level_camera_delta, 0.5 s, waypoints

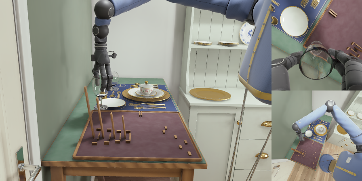R -161 334 1215, 0 100 0, 52 0 -85, 74, tips 0 -51 177, 15 45 178, -15 46 178. Base. Camera 510, 1 28 96, 100 -3 0

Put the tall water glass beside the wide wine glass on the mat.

R519447691500500500485t500511499i500491499m500492499 B500500500
